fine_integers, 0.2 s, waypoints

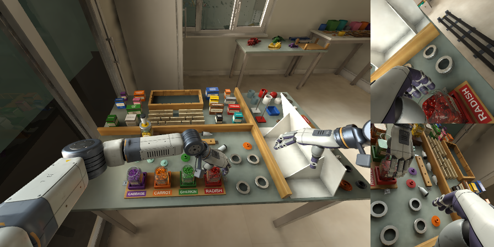R 400 -400 243, 0 0 -100, 71 71 0, 96, tips 15 -12 123, 21 106 124, 4 106 125, -13 107 122, -28 104 102. L 421 -142 93, 0 0 -100, 2 100 0, 69, tips 15 -5 124, 22 -89 126, 3 -89 126, -13 -89 122, -26 -87 110. Base. Camera 131 -3 698, 70 -3 -72, -4 -100 0
40037,-39981,24325,-11989,-29010,9,9600,1501,-1207,12306,2110,10567,12423,396,10635,12531,-1254,10672,12161,-2814,10440,10221,42129,-14154,9253,-337,-31405,1,6855,1491,-517,12420,2151,-8873,12566,349,-8871,12587,-1277,-8864,12169,-2649,-8706,10973,0,0,0

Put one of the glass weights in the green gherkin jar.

40024,-39978,24333,-11990,-29011,9,9600,1492,-1201,12307,2112,10562,12425,393,10631,12533,-1256,10666,12164,-2814,10435,10224,42178,-14136,12253,-336,-31401,-19,6888,1497,-513,12417,2149,-8868,12569,352,-8943,12597,-1273,-8885,12168,-2726,-9063,10824,-1,10,-4
